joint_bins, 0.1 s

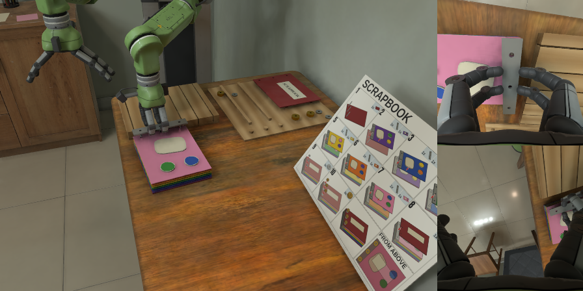R joints 0 -2 74 37 53 -139 -41, 550 -203 201, 0 0 -100, -7 100 0, 126, tips 18 -100 127, 18 103 129, -18 101 129, -18 -103 128. L joints -22 16 52 14 30 -100 78, 559 7 56, 0 1 -100, -91 -42 0, 22, tips 18 20 130, 18 -18 130, -18 -18 131, -18 19 131. Torso joints 738. Base. Camera 1448 226 654, -81 -3 -59, -4 100 0

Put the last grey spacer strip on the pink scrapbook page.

128 128 128 128 128 128 128 255 128 128 128 128 128 128 128 128 128 128 128 128 128 128 127 128 128 129 127 15 128 128 128 128 128 128 128 128 128 128 128 128 128 128 128 128
